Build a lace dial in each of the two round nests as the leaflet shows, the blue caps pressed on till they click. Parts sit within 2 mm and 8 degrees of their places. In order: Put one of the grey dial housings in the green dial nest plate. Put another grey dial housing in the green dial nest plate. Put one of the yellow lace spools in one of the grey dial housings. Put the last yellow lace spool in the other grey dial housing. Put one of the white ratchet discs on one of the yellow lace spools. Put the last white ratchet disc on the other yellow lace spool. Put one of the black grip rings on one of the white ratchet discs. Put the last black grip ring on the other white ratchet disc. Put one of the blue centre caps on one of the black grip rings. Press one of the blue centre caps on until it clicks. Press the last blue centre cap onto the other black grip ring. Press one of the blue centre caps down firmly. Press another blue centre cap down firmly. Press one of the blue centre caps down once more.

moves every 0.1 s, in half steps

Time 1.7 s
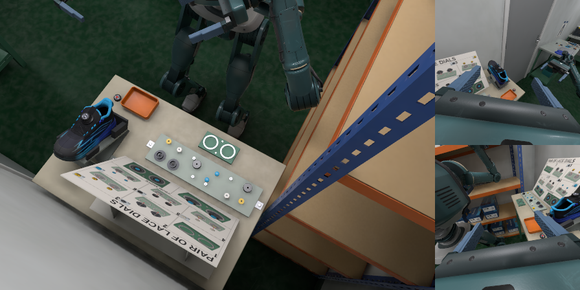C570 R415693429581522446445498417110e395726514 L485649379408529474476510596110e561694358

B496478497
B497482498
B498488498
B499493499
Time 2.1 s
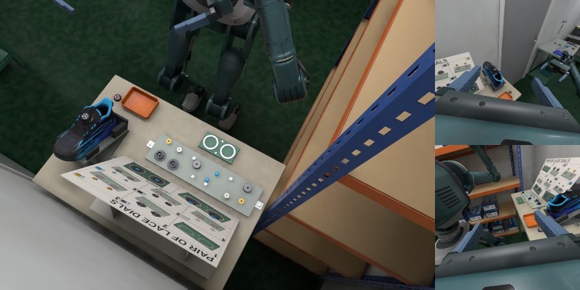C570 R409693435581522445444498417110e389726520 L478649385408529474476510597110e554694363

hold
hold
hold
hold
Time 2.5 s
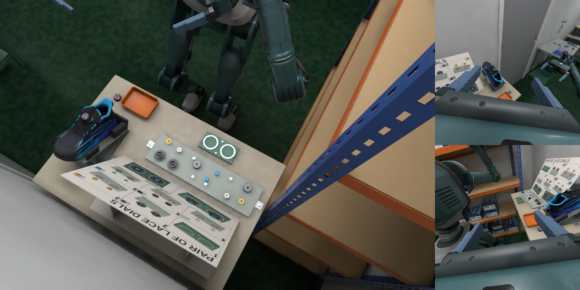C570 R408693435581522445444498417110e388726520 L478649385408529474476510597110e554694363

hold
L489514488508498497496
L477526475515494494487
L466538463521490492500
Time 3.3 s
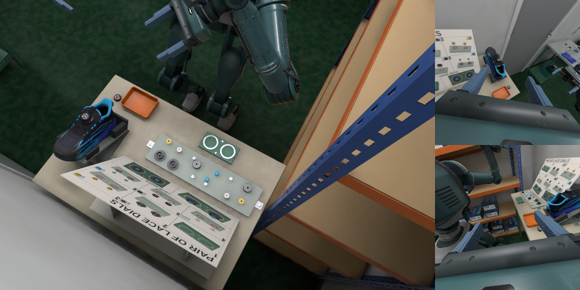C570 R408693435581522445444498417110e388726520 L467662371416547472463487592082e549697364

L470552448523482481492
L473558445520480480500
L478564442519478479492
L481570442517478478500
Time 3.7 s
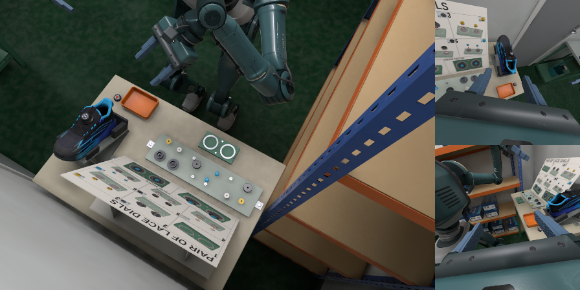C570 R408693435581522445444498417110e388726520 L461675359429564470447480583066e546698364

L484576443514480475491
L487582443511482475500e485514503
L489586444510482476492e486518505
L493588446508482477500e489518505
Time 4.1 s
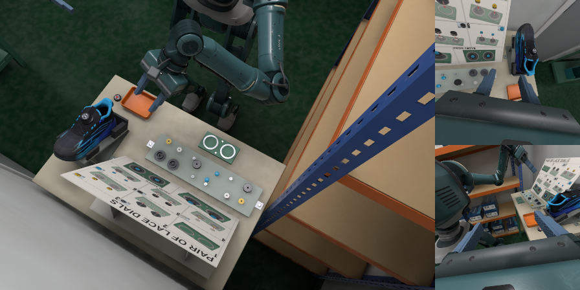C570 R408693435581522445444498417110e388726520 L458693347446578467433484573049e543700364

L494588447507484478493
L496588449505486479500
L495590452503488480500
L495594459503490480500
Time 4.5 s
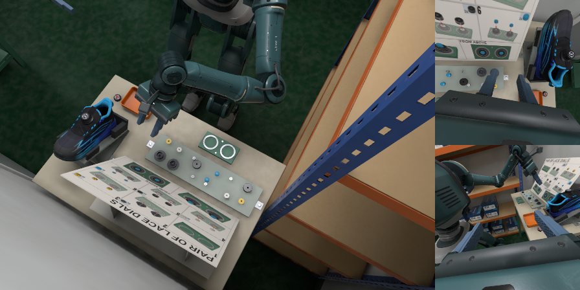C570 R408693435581522445444498417110e388726520 L457712336462586466425493566042e541704365

L496594463504492482500
L498582470504494485500
L498570477503496488500
L498552484501496492500
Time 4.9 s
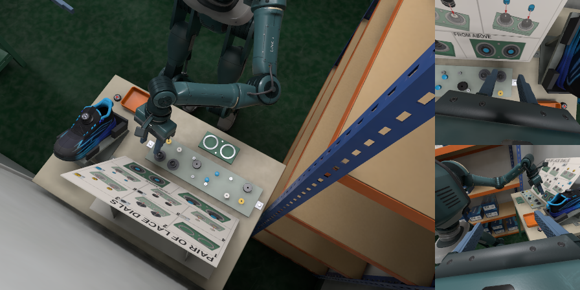C570 R408693435581522445444498417110e388726520 L457729330473591468422499562042e538707367

L497534490501498494500
L499516496
hold
L500500500
hold
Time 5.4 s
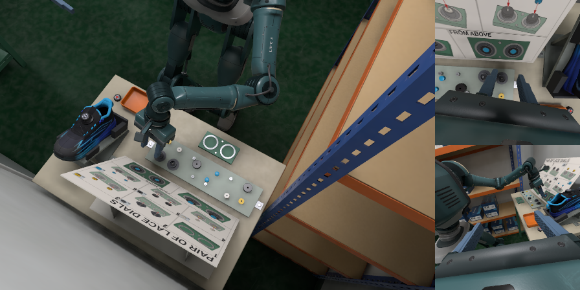C570 R408693435581522445444498417110e388726520 L456732329475591468421500562042e537708367

L500504500
L507524503500498500500
L515546504
L517554503502498499500
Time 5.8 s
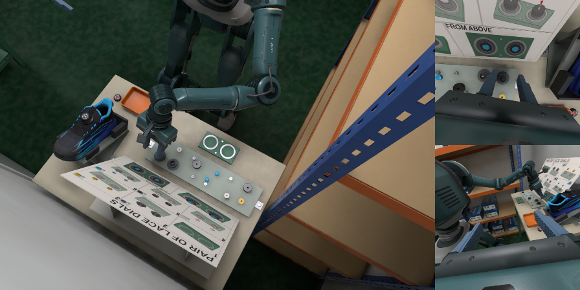C570 R408693435581522445444498417110e388726520 L458737330475591467421500561042e539710368

L514546502
L507528503
hold
hold
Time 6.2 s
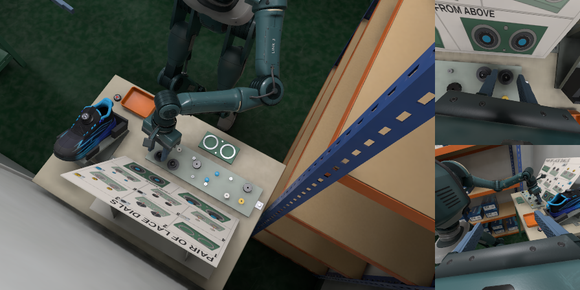C570 R408693435581522445444498417110e388726520 L460743330476592468420500561042e541713370

hold
L500512500
L500522500
L500526500
L500522500
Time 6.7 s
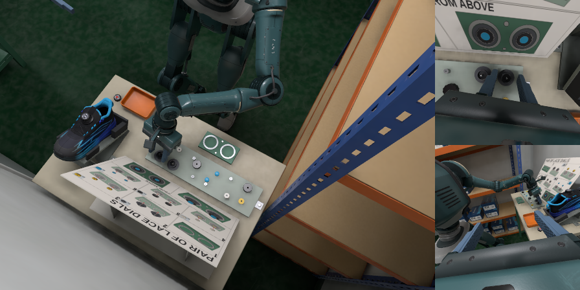C570 R408693435581522445444498417110e388726520 L460747330476592468420500561042e542714370

L500514500
hold
L500500500
L500500500500498500476
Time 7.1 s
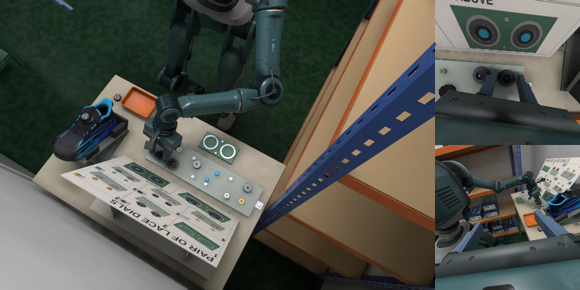C570 R408693435581522445444498417110e388726520 L460749330476592468420500561042e542715371

hold
hold
hold
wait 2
L500500500500502500494
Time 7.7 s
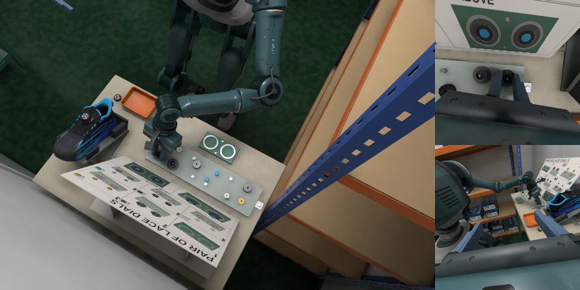C570 R408693435581522445444498417110e388726520 L460749330476592468420500560022e542715371

hold
hold
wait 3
L500492500
L503482500
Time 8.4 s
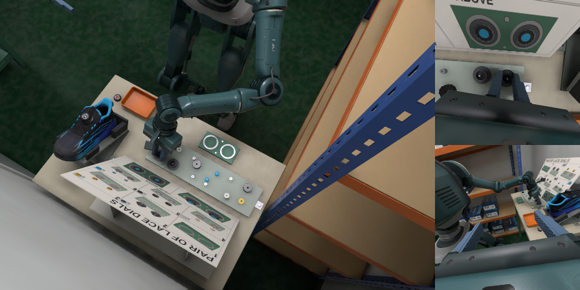C570 R408693435581522445444498417110e388726520 L460748330476592468420500561022e542714371

L507464503
L518456504500498500500e512492496
L549466514501492502500
L581484523501488502500
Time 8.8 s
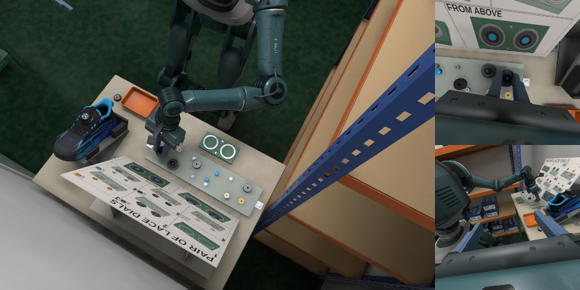C570 R408693435581522445444498417110e388726520 L465741331476591467419500559022e546713370

L596496527500486500500
L600500530502486499500
L600502530502486499500
L596502527502488499500
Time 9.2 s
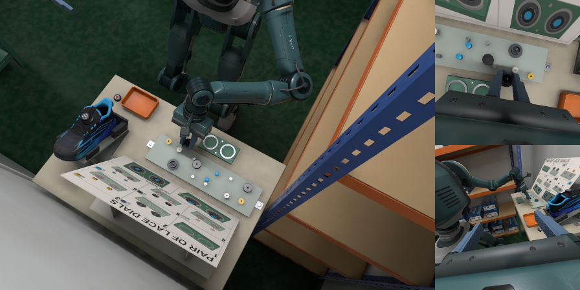C570 R408693435581522445444498417110e388726520 L485740337479591465414500550022e565713374

L581504523502488499500
L562508517502490499500
L543516511
L527524507500498500500
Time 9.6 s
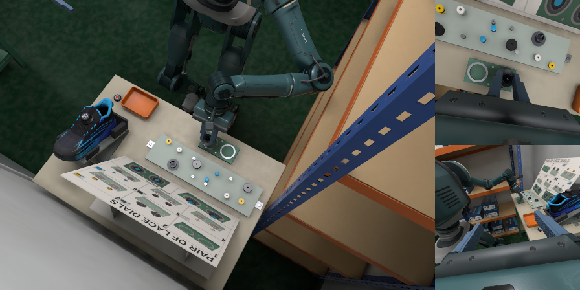C570 R408693435581522445444498417110e388726520 L499741341482592464411500545022e579710379

L512528503
L504526502
L501516502
hold
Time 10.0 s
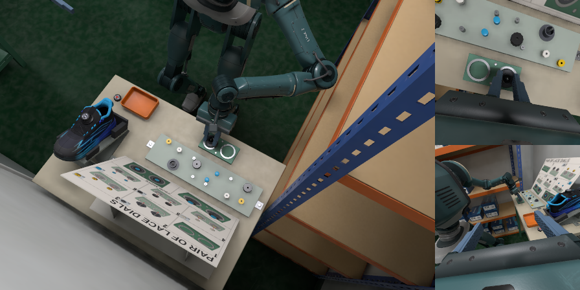C570 R408693435581522445444498417110e388726520 L501746342482591464410500544022e581710381

hold
L499502498
L498504497
L499504498
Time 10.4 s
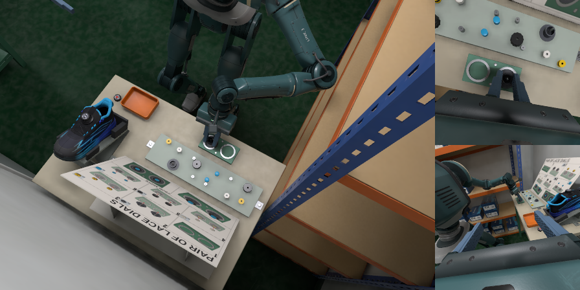C570 R408693435581522445444498417110e388726520 L501747342482591464410500544022e581710381

L500504500
L500506500
L500508500
L500506500
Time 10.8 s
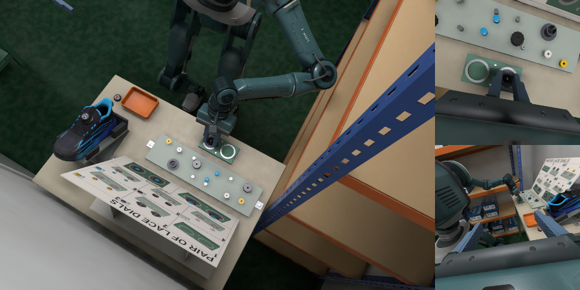C570 R408693435581522445444498417110e388726520 L501748342482591464410500544022e581711381

L500506500
hold
hold
L500502500500500500511
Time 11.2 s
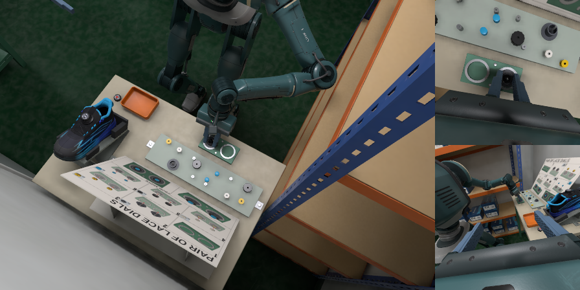C570 R408693435581522445444498417110e388726520 L501748341482591464410500544022e581711381

hold
hold
hold
L500498500
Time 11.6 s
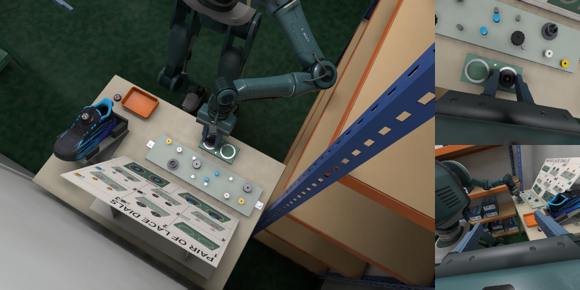C570 R408693435581522445444498417110e388726520 L501749342482591464410500544033e581711382

L500490500
L499478498
L490462493
L477456485500502500509
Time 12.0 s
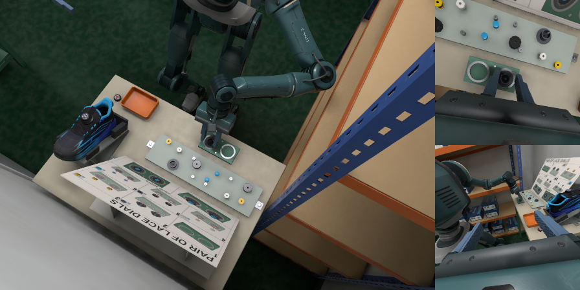C570 R408693435581522445444498417110e388726520 L499743341482591463410500544033e580710380

L451468469500504500500
L426486455500506500500
L413496444500508500500
L413500444500508500500
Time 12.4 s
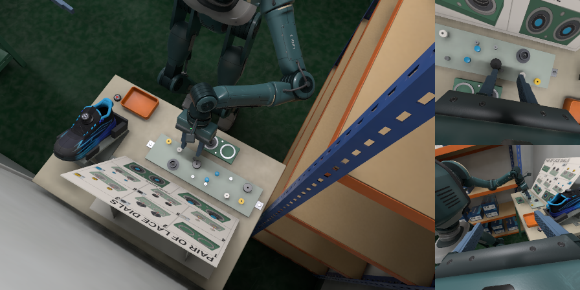C570 R408693435581522445444498417110e388726520 L484740331480592465413500549042e564712373

L421500451498508501500
L434502459497508500500
L455512471
L473520483
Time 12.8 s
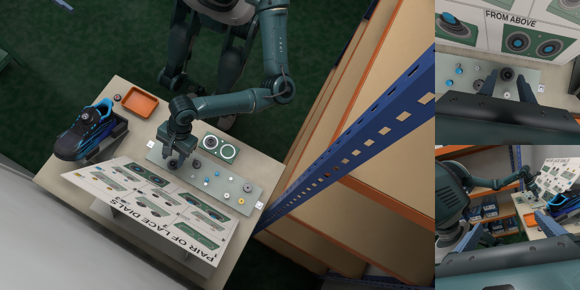C570 R408693435581522445444498417110e388726520 L472742323479592466415500552042e550712370

L490516493
L498504497
hold
hold
L500514500
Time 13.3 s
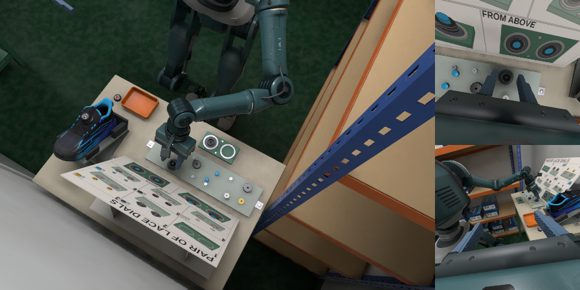C570 R408693435581522445444498417110e388726520 L471743323479591465415500552042e548712370

L500526500
L500530500
L500524500
hold
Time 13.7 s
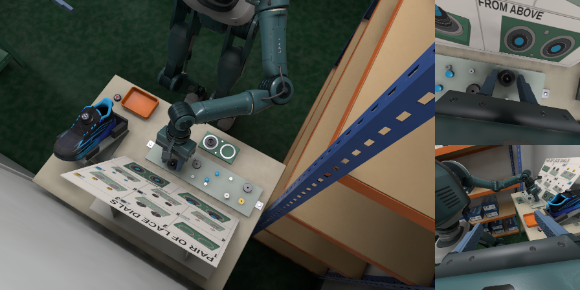C570 R408693435581522445444498417110e388726520 L471748322479591465415500552042e549714371

L500504500
hold
L500500500500500500476
hold
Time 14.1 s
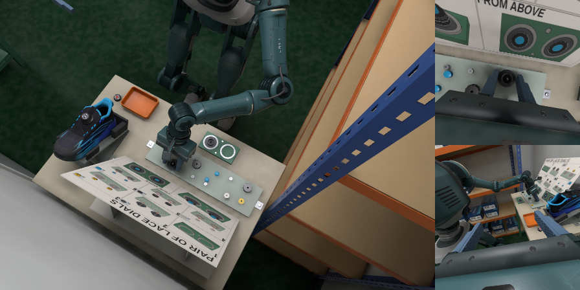C570 R408693435581522445444498417110e388726520 L471749322479591465415500552033e549714371

hold
hold
hold
hold
L500500500500500500494
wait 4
L500492500
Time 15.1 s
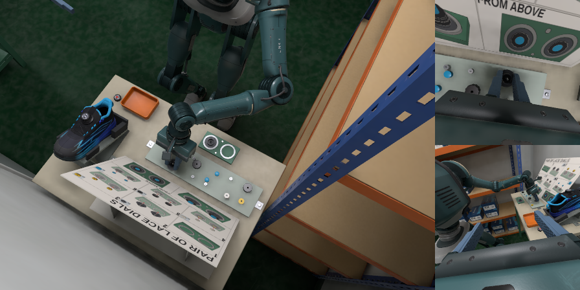C570 R408693435581522445444498417110e388726520 L471749322479591465415500552022e549714371

L501482502
L507464503
L521454505
L553464512501492502500
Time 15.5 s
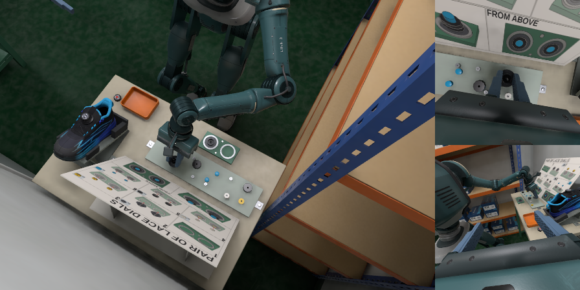C570 R408693435581522445444498417110e388726520 L474741323479591465414500552022e550712370

L583484520501486502500
L602498526500484500500
L605500526502484499500
L605502526502484499500
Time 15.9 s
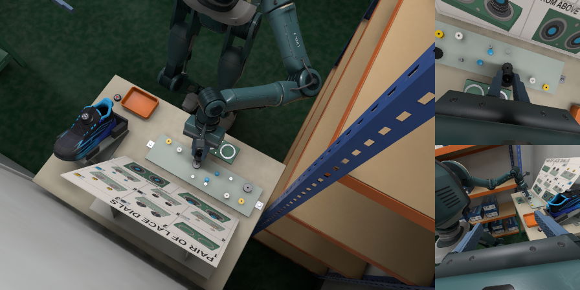C570 R408693435581522445444498417110e388726520 L495740329483591463409500541022e569710374

L602502526502484499500
L588504523502486499500
L569506517500488500500
L547516511500492500500
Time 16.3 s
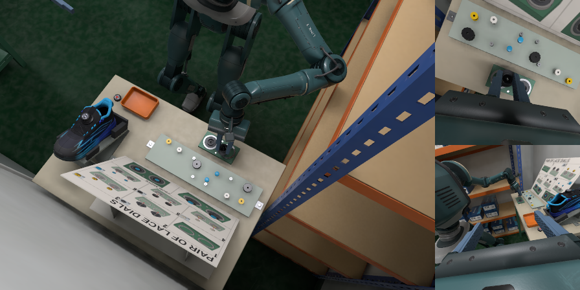C570 R408693435581522445444498417110e388726520 L512740333487591461405500532022e586704382

L529522506
L515528504
L506526501
L501518502
